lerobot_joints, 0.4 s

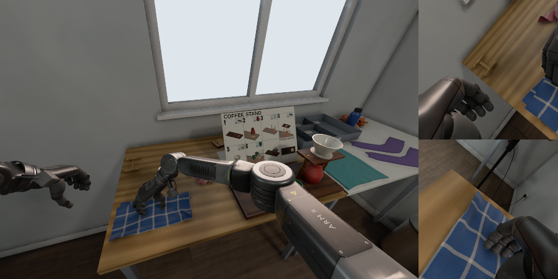R joints 83 0 -94 57 111 -54 -52, 499 144 805, -1 0 -100, -14 99 0, 52, tips 15 13 124, 21 80 126, 4 80 125, -12 81 121, -28 83 109. L joints 67 74 -52 115 71 -70 28, 476 333 953, -1 1 -100, -98 21 1, 45, tips 15 -17 125, 21 -76 125, 4 -77 126, -13 -77 122, -28 -79 109. Torso joints 246. Base. Camera 126 -10 1354, 82 -13 -55, -14 -99 1
{"right_j1.pos": 82.9, "right_j2.pos": -0.2, "right_j3.pos": -93.8, "right_j4.pos": 56.9, "right_j5.pos": 111.0, "right_j6.pos": -54.1, "right_j7.pos": -51.5, "right_grip.pos": 54, "right_thumb_x.pos": 15.0, "right_thumb_y.pos": 13.5, "right_thumb_z.pos": 124.4, "right_index_x.pos": 20.9, "right_index_y.pos": 79.9, "right_index_z.pos": 125.5, "right_middle_x.pos": 3.8, "right_middle_y.pos": 80.3, "right_middle_z.pos": 125.3, "right_ring_x.pos": -12.1, "right_ring_y.pos": 80.7, "right_ring_z.pos": 121.5, "right_little_x.pos": -27.7, "right_little_y.pos": 82.9, "right_little_z.pos": 109.0, "left_j1.pos": 66.8, "left_j2.pos": 74.0, "left_j3.pos": -52.3, "left_j4.pos": 115.2, "left_j5.pos": 70.9, "left_j6.pos": -70.1, "left_j7.pos": 27.6, "left_grip.pos": 46, "left_thumb_x.pos": 15.0, "left_thumb_y.pos": -16.9, "left_thumb_z.pos": 124.6, "left_index_x.pos": 21.1, "left_index_y.pos": -76.1, "left_index_z.pos": 125.1, "left_middle_x.pos": 3.8, "left_middle_y.pos": -76.8, "left_middle_z.pos": 125.5, "left_ring_x.pos": -12.7, "left_ring_y.pos": -76.8, "left_ring_z.pos": 121.8, "left_little_x.pos": -27.5, "left_little_y.pos": -78.8, "left_little_z.pos": 109.4, "t1.pos": 245.7, "forward.pos": 0.0, "left.pos": 0.0, "turn_left.pos": 0.0}

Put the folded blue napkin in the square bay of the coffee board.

{"right_j1.pos": 80.9, "right_j2.pos": -1.0, "right_j3.pos": -93.7, "right_j4.pos": 54.7, "right_j5.pos": 110.4, "right_j6.pos": -53.5, "right_j7.pos": -53.4, "right_grip.pos": 54, "right_thumb_x.pos": 15.2, "right_thumb_y.pos": 13.7, "right_thumb_z.pos": 124.4, "right_index_x.pos": 20.8, "right_index_y.pos": 79.7, "right_index_z.pos": 125.6, "right_middle_x.pos": 3.9, "right_middle_y.pos": 79.9, "right_middle_z.pos": 125.3, "right_ring_x.pos": -12.1, "right_ring_y.pos": 80.4, "right_ring_z.pos": 121.5, "right_little_x.pos": -27.6, "right_little_y.pos": 83.1, "right_little_z.pos": 109.0, "left_j1.pos": 66.8, "left_j2.pos": 73.8, "left_j3.pos": -52.4, "left_j4.pos": 114.9, "left_j5.pos": 70.9, "left_j6.pos": -70.0, "left_j7.pos": 27.4, "left_grip.pos": 46, "left_thumb_x.pos": 14.9, "left_thumb_y.pos": -16.5, "left_thumb_z.pos": 124.5, "left_index_x.pos": 21.2, "left_index_y.pos": -76.1, "left_index_z.pos": 125.1, "left_middle_x.pos": 4.3, "left_middle_y.pos": -76.4, "left_middle_z.pos": 125.9, "left_ring_x.pos": -13.0, "left_ring_y.pos": -76.4, "left_ring_z.pos": 122.0, "left_little_x.pos": -27.5, "left_little_y.pos": -78.8, "left_little_z.pos": 109.4, "t1.pos": 245.6, "forward.pos": 0.0, "left.pos": 0.0, "turn_left.pos": 0.0}
